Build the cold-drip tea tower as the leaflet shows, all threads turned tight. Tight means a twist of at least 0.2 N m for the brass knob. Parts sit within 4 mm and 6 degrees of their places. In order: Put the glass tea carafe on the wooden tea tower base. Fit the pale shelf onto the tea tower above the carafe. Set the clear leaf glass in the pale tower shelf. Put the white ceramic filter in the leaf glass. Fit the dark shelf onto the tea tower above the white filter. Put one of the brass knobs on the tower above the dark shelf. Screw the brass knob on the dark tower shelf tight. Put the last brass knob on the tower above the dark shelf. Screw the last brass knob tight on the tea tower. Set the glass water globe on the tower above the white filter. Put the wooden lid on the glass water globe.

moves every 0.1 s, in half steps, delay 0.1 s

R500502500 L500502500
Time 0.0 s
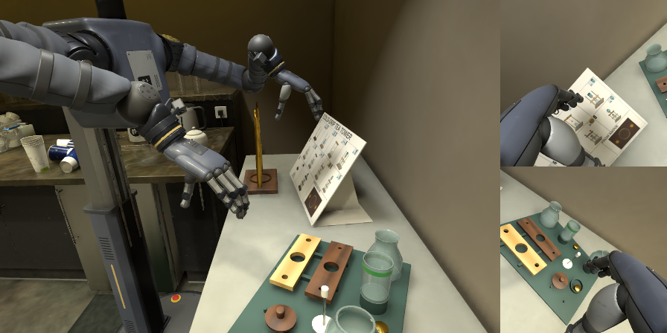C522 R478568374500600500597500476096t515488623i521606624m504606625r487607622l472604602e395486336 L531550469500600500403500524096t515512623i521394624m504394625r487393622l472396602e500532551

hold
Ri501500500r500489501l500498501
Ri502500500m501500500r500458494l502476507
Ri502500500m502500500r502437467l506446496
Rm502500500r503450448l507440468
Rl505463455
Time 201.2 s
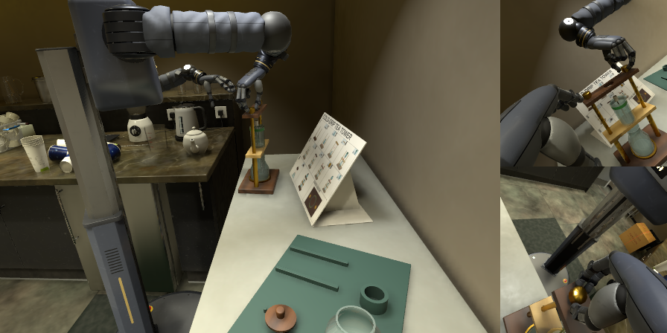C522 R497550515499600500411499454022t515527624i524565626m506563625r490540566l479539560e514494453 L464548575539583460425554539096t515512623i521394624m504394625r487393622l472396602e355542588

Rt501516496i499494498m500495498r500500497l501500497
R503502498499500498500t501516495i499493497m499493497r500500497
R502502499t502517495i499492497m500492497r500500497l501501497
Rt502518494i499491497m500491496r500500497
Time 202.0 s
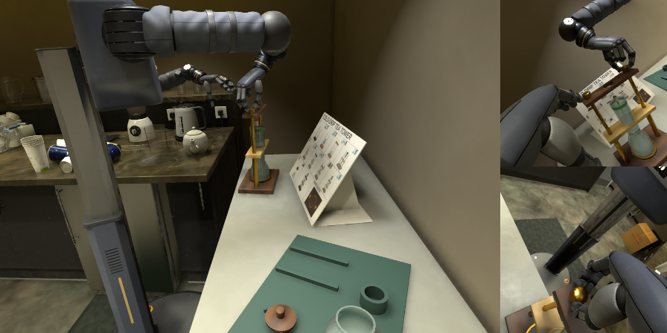C522 R497550515500600500411500454018t515530624i524564625m506563624r491540559l479540554e514493453 L464548575539583460425554539096t515512623i521394624m504394625r487393622l472396602e355542588

R502504499502560499500e511498453
R500504497502578499500
R500504497500582500500r499501499l500501499
R502504499500584500500e508496423
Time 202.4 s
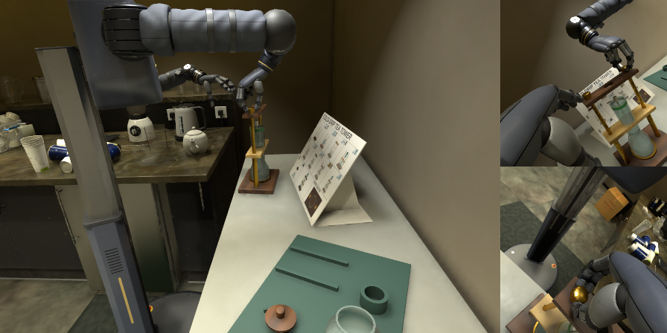C522 R497550515500600500400500505018t514530624i524564625m506562624r490541557l479541552e517494441 L464548575539583460425554539096t515512623i521394624m504394625r487393622l472396602e355541587

R502504499500584500500
R500502500500584500500t504518494r500501499
R500502500500584500500e498482433
R500502500502582499500
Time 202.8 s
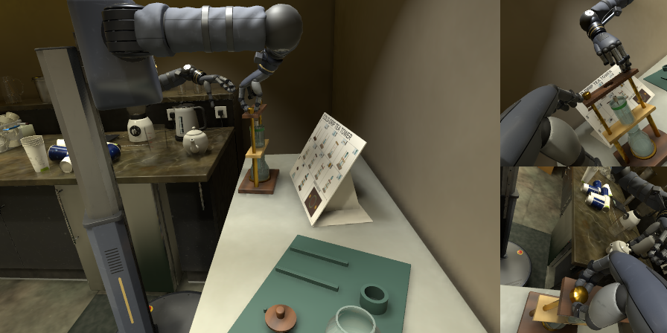C522 R497551515500600499418500557018t514530624i524564625m506562624r490542556l478541551e517493428 L464548575539583460425554539096t515512623i521394624m504394625r487393622l472396602e355541587

R498502501502582499500
R498500501500576500500e494454467
R498500501501568502500
R498502501501566502500
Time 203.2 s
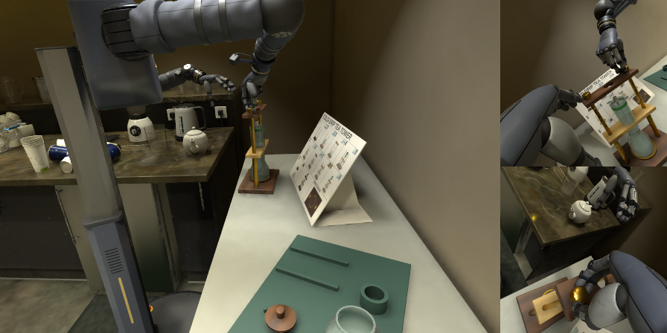C522 R497550515500600499462501593018t515530624i524564625m506562624r490542556l478541551e516485417 L464548575539583460425554539096t515512623i521394624m504394625r487393622l472396602e355541587

R502504499498566501500e497500487
R503506498497566500500e500538484
R502506496499570498500
R499508496500578500500
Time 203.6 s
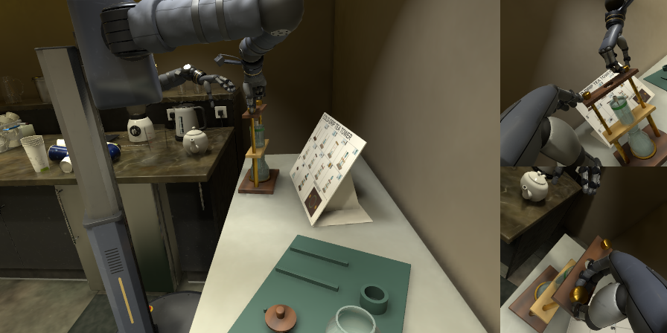C522 R497551514500600500510500599018t515530624i524564624m506562624r490542556l478541551e516485414 L464548575539583460425554539096t515512623i521394624m504394625r487393622l472396602e355541587

R498506497500582500500
R499504498498584501500
R498504501498584501500e509520569
R500504503497584500500
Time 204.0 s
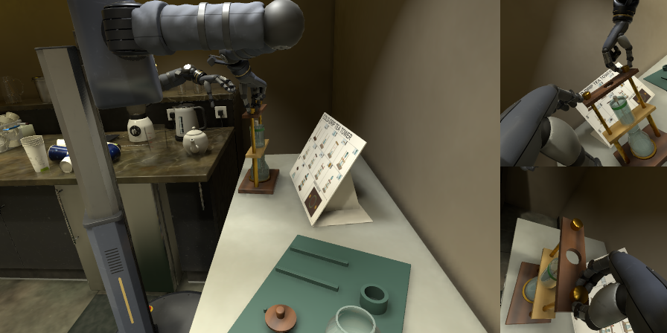C522 R497551514499600501565500576018t514530624i524565625m506562624r490542556l478541551e517492420 L465548575539583460425554539096t515512623i521394624m504394625r487393622l472396602e355541587

R500504503497584500500t505519494i499491498m499491497r500501499l500500499e502506593
R500504503497584500500e496504595
R500504503497584500500e493486592
R500504503498584501500e487460594
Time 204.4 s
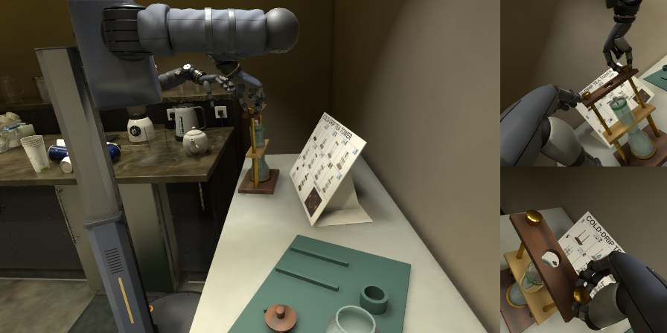C522 R497551514500600501597500525018t515530624i524564625m505562624r490543555l478542551e517494438 L464548574539583460425554539096t515512623i521394624m504394625r487393622l472396602e355541587

R500504503498586501500e481440589
R500504503496586501500e476434583
R500504503496584501500e473444572
R501504502498584501500t504518494e473454559
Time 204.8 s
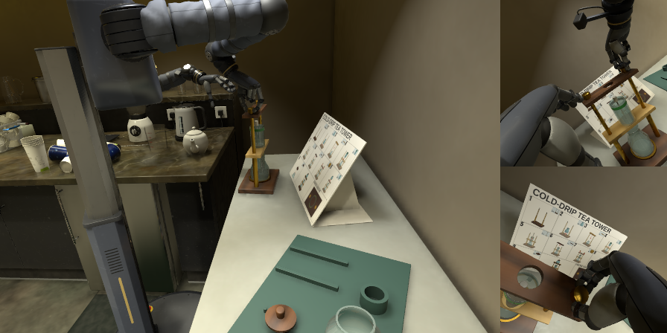C522 R497551514500600501593500463017t515530624i524564625m505561624r490543555l478542550e513483456 L464548574539583460425554539096t515512623i521394624m504394625r487393622l472396602e355541587

R502502503498562501500t502509498i499496499m500496499e480462539
R504500502498530501500t500499500i500500499m500499500
Rt500498500i500502500m500501500
Rt501498500i500503500m500503500
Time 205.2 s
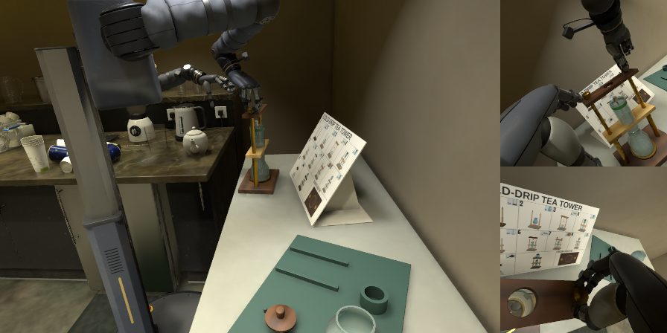C522 R497551514501600501574500433020t514528624i524565625m505562625r490543555l478542550e509475465 L464548575539583460425554539096t515512623i521394624m504394625r487393622l472396602e355541587

R501500502t501497500i500504501m500504500
Ri500502500
hold
Ri500501500m500503500r500499502l500499501e502508499
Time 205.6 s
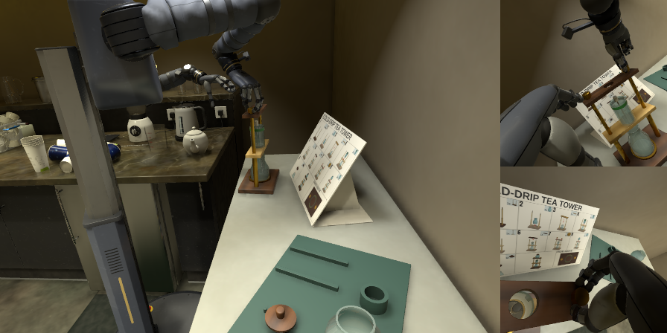C522 R497550515500600501574500432027t515525624i524568625m505566625r490543555l478542550e509475465 L464548575539583460425554539096t515512623i521394624m504394625r487393622l472396602e355541587

Rt500499500m501503500r500498506l501498505e505522496
Rr500499505l501499504e510538490
R502504499500478500500r500499507l501499506e510538484
R502504499500432500500m500501500
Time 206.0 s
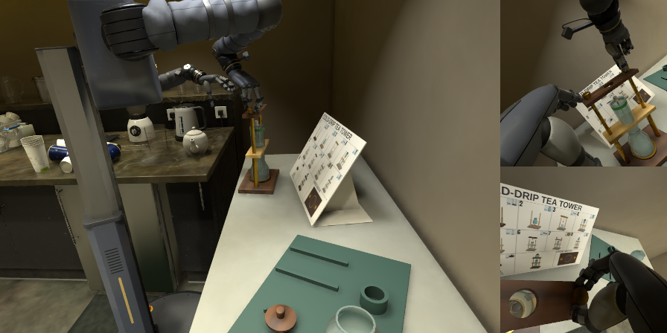C522 R497550515500600500575500434030t515524624i524569625m506569625r490541561l479540555e510480464 L464548575539583460425554539096t515512623i521394624m504394625r487393622l472396602e355541587

R499502498500398500500i500501500r500499504l500499504
R498500497500386500500l500500502
R498502497500384500500r500500501e516462416
R500502497500384500500
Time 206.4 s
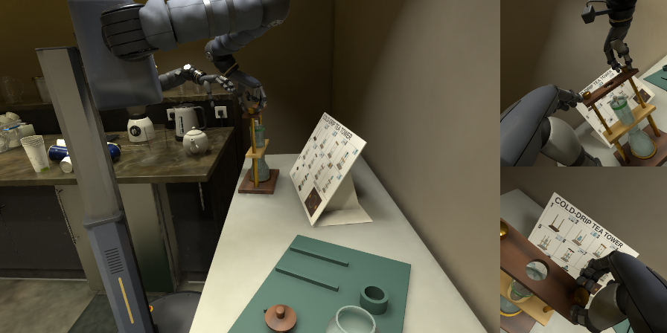C522 R497550515500600500600500502030t515524624i524570625m506570625r490540565l479539559e514478453 L464548575539583460425554539096t515512623i521394624m504394625r487393622l472396602e355542587

R502502499500384500500e511478387
R500502500501384502500
R500502500501390502500e494480405
R500502500501402502500
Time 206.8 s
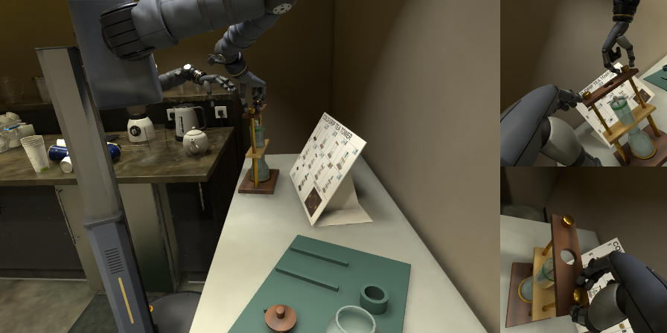C522 R497551515500600499563501578031t515524624i524570625m506570625r490540566l479539559e516473431 L465548575539583460425554539096t515512623i521394624m504394625r487393622l472396602e355541587

R500502500501414502500e486456466
R501500502501428502500
R502500503501446502500
R502500503501458502500
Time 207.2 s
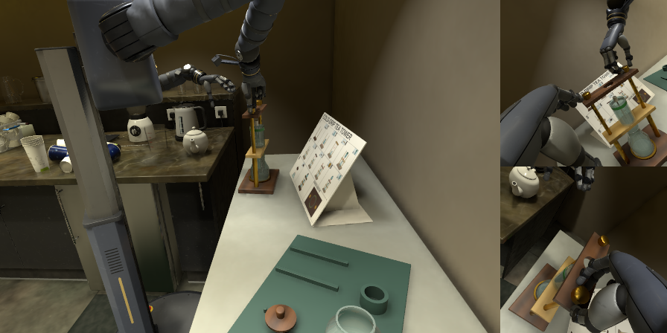C522 R497551514500600499503501600031t515524624i524570625m506570625r490540566l479539559e512462423 L464548575539583460425554539096t515512623i521394624m504394625r487393622l472396602e355542587

R503502500500462500500e500496503
R503502500502462499500e514546479
R502504499500458500500e519576470
R503502498500446500500e519604472
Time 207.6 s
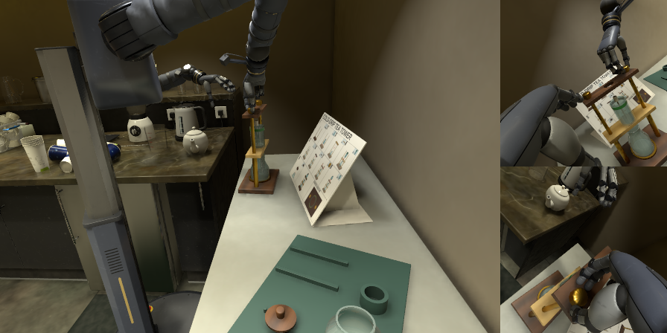C522 R497550515500600500478500598031t515524624i524570625m506570625r490540566l479539559e513464423 L464548575539583460425554539096t515512623i521394624m504394625r487393622l472396602e355541587

R502502499500432500500e516622482
R500502500500424500500e513610510
R500504500500408500500
R498504501500392500500
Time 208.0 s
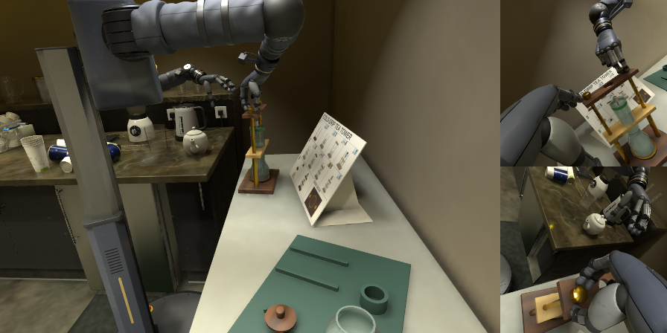C522 R497550514500600499433500574031t515524624i524570625m506570625r490540566l479539559e517487420 L465548574539583460425554539096t515512623i521394624m504394625r487393622l472396602e355541587

R498502501500386500500e501522596
R498502501500384500500t500502500i500498500m500498500
R498502501500382497500t500504500i500491500m500491500e490492610
R500502500500386497500i500496500m500496500
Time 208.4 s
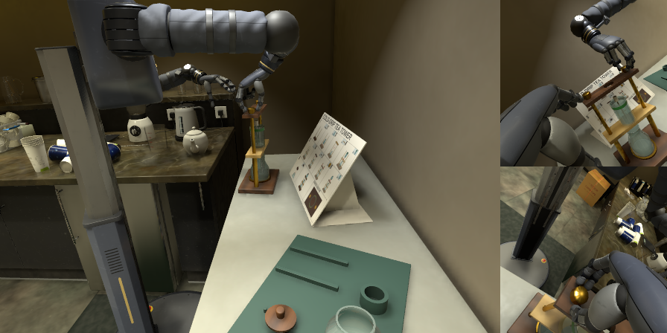C522 R497551515499600500400499498028t515525624i524569625m506569625r490540566l479539559e517495439 L465548575539583460425554539096t515512623i521394624m504394625r487393622l472396602e355541587

R500500500499422498500t500503500i500495500m500496500
R502502499499468498500t500500501i499500500m500501500
Rt501505499i499496499m500497499
R502502496499500498500t502513496i499493498m500494498r500500497l500500497
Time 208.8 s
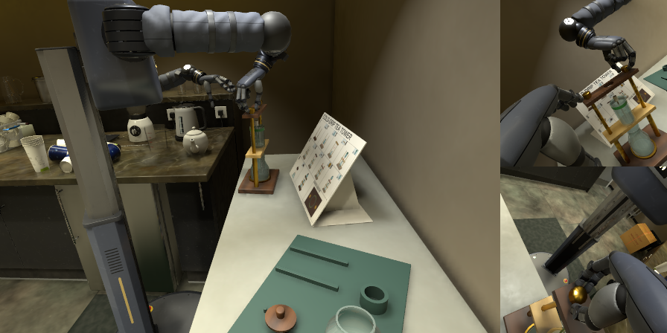C522 R497550515499600500411500454022t515527625i524565626m506564625r490540566l479539559e514494453 L464548575539583460425554539096t515512623i521394624m504394625r487393622l472396602e355542587

R502502499t502514496i499492498m500493498l501500497
Rt502515496i499492498m500493498r500500497
Rt502516495i498491497m500492497r500500497l501501498
Rl501501498
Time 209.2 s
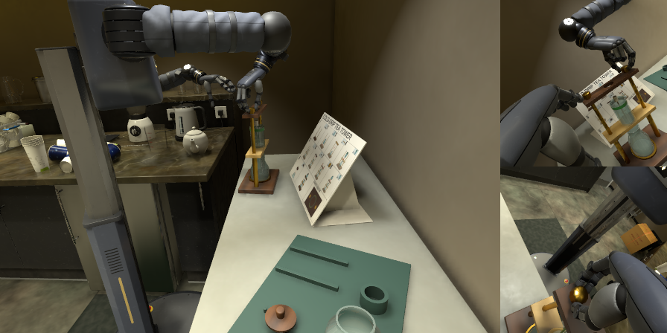C522 R497550515500600500411500454019t514529624i524563625m506563625r490540562l479539557e514494453 L464548575539583460425554539096t515512623i521394624m504394625r487393622l472396602e355542587

Rr500500497l500500498
Rt503516495r500500497l500500498
R502502499499512498500t503518494i499490497m499491496l500500498
R502504499499544498500t503516495i499491497m499492496r500501497l500501498e508498468
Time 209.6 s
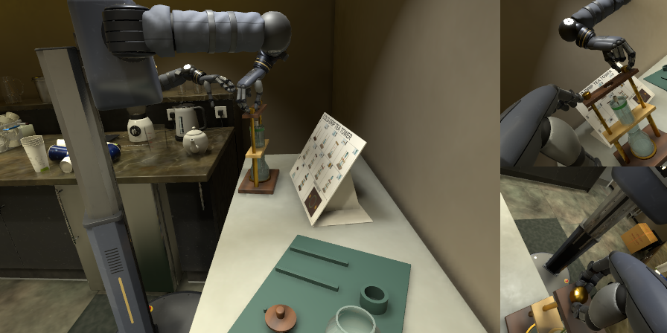C522 R497550515500600500411500455019t514529624i523563625m506563625r490540559l479540554e514493453 L464548575539583460425554539096t515512623i521394624m504394625r487393622l472396602e355542587

R502504499502572499500t503517495l500501498
R502504496503582500500i498490497e513500426
R502504496501584502500t503518494r499501499l500501499
R502504499500584500500
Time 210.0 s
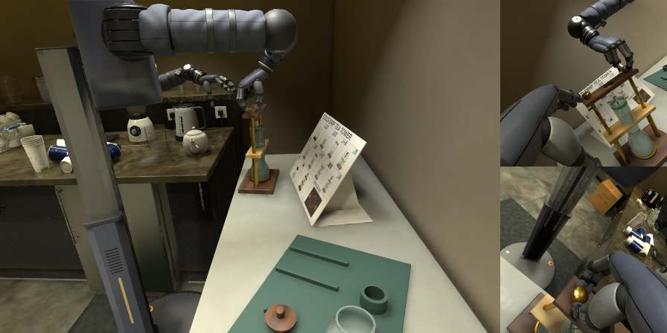C522 R497551515500600500400500505018t514530624i523563625m505563624r491541557l479541551e516494443 L464548575539583460425554539096t515512623i521394624m504394625r487393622l472396602e355541587

R500504500500584500500e502494422
R500504500501584502500t503517495r500502499
R499502498501584502500e497474431
R500502500502582499500t502515495i499491497m500494498
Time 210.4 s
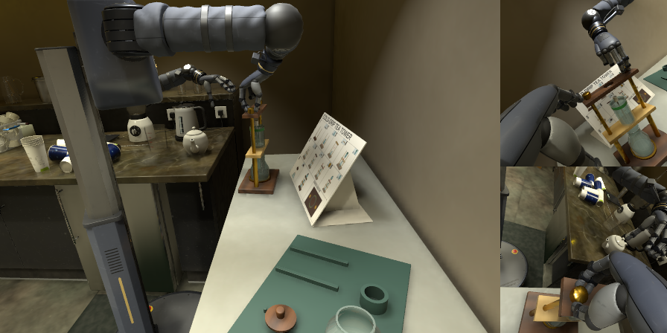C522 R497551515500600499422500563018t515530624i523564625m505562624r490543556l478542551e517493427 L464548575539583460425554539096t515512623i521394624m504394625r487393622l472396602e355541587

R498502501502580499500t502517495i499490497m500493498
R498502501500572500500t502516495
R498502501501566502500t501512497i499493498m501496499
R500504500500566500500e496476488
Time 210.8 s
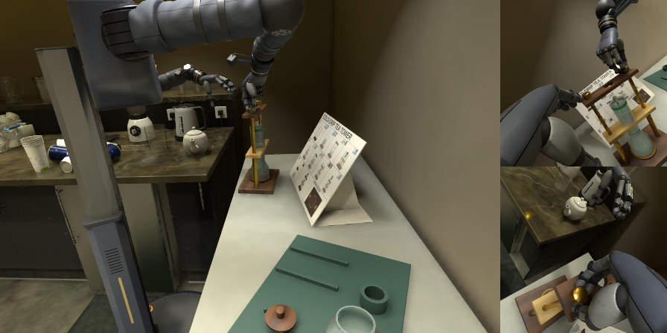C522 R497551515500600500468500595018t514529624i524563625m505562624r490543556l478542551e516485417 L464548574539583460425554539096t515512623i521394624m504394625r487393622l472396602e355542587

R503506498498566501500e499520486
R503508495498568501500t503515496i499493498m499494498e500546490
R501508494500574500500t503517495i499492498m499493497
R496506495500580500500t503518494i498491497
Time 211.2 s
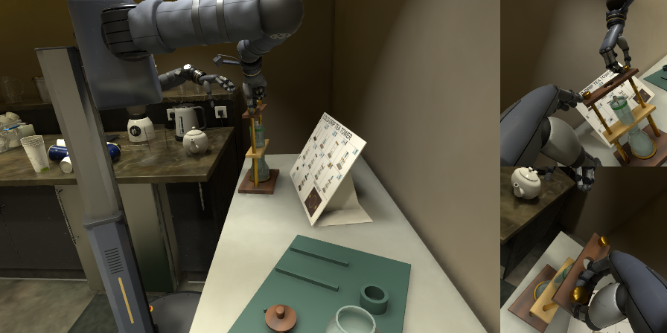C522 R497551514499600500517500599018t514529624i524563625m506562624r490543556l478542551e516486414 L464549575539583460425554539096t515512623i521394624m504394625r487393622l472396602e355541587

R499506498500582500500i498489497m500492497
R498504501499584498500
R498504501497584500500e508516578
R500504503498584501500e502506590
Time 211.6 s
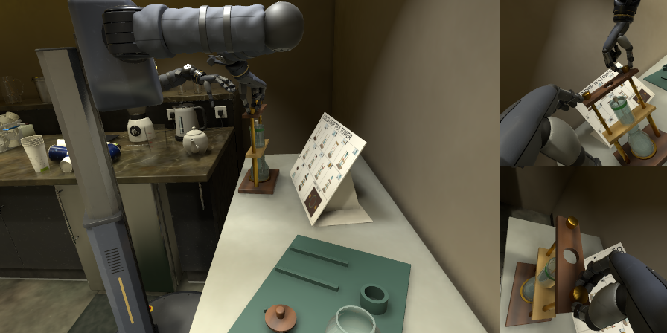C522 R497551514500600501570500571018t514530623i524563625m506562624r490543556l478542551e517493422 L464548575539583460425554539096t515512623i521394624m504394625r487393622l472396602e355542588

R500504503497584500500e500502591
R498504501497584500500e493504595
R497504502497584500500e489478595
R497504502498584501500e485450591 Le500498500
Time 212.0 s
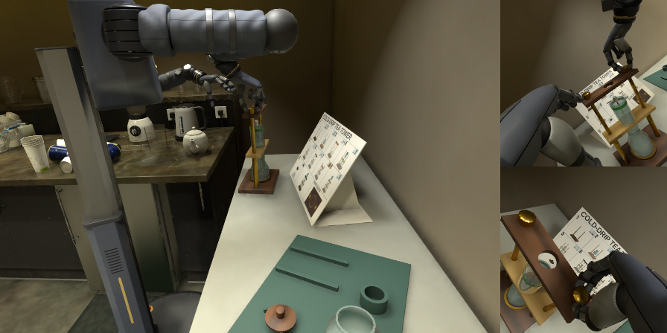C522 R497551514500600501599500517018t513529623i524563625m506562624r490543556l478542551e517494440 L464548575539583460425554539096t515512623i521394624m504394625r487393622l472396602e355542587

R500504503498584501500e478436586
R500504503496584501500e473434579
R500504503496584501500t505518495i499491497e470436569
R502504503498578501500t504513497i499494498m500495498e474458554
